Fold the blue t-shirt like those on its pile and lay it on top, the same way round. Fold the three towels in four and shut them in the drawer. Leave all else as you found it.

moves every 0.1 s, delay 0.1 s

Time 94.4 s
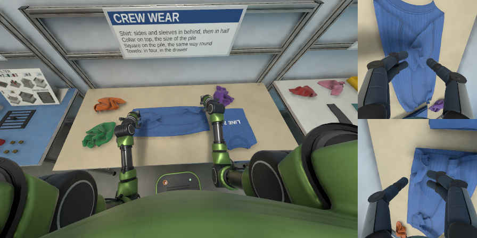C560 R546684386495591542527542413037t500472645i512527647m488526647e555655262 L430684353496590542508458590037t500528645i512473647m488474646e447655230 E494560

L501499500 B523488565
B525487571
B526487574
B526487574
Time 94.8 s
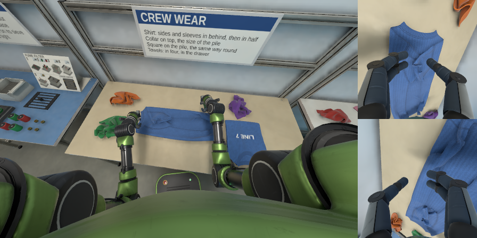C560 R546684386495591542527542413037t500472645i512527647m488526647e554655262 L430684353495590542508458590037t500528645i512473647m488474646e446655230 E494560

B525487572
B523487568
B521489562
B518490554
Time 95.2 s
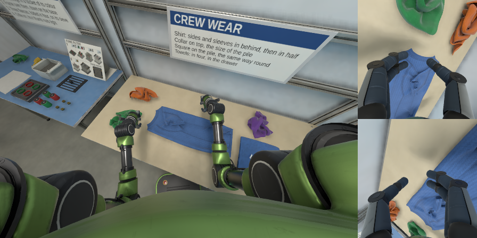C560 R546684385496591542527541413037t500472645i512527647m488526647e554655261 L430684353496591542508458590037t500528645i512473647m488474646e447655229 E494560

B515492543
B511494531
B506497519
hold
